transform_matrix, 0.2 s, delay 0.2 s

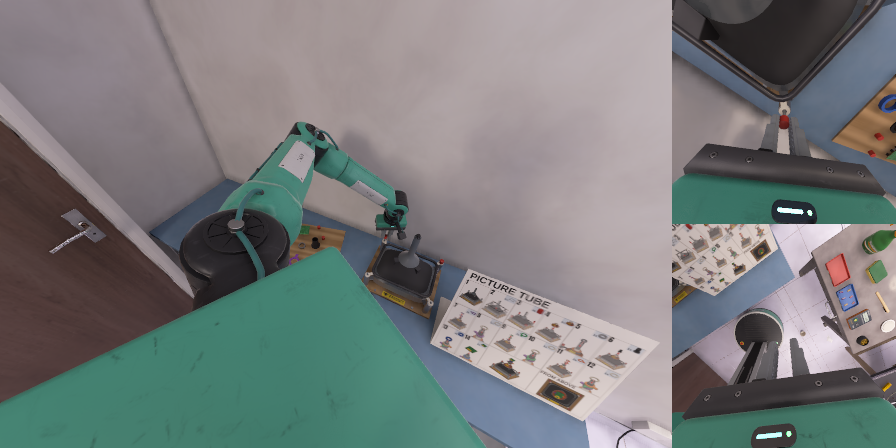R 454 -292 539, 1 0 -100, 17 -99 0, 18. L 588 482 120, 8 13 -99, -86 50 0, 15. Base. Head 59 47. Camera 97 69 843, 35 58 -73, 86 -52 0
right matrix: 0.985 0.171 0.007 0.454 0.171 -0.985 -0.003 -0.292 0.006 0.004 -1.000 0.539; gripper: 0.018
left matrix: -0.499 -0.863 0.079 0.588 -0.853 0.505 0.132 0.482 -0.154 -0.001 -0.988 0.120; gripper: 0.015
base: 0.000 0.000 0.000
head: 1.030 0.819

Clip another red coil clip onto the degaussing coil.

right matrix: 0.985 0.171 0.007 0.454 0.171 -0.985 -0.002 -0.292 0.006 0.003 -1.000 0.539
left matrix: -0.499 -0.863 0.079 0.588 -0.853 0.505 0.132 0.482 -0.154 -0.001 -0.988 0.109; gripper: 0.000
head: 1.027 0.819
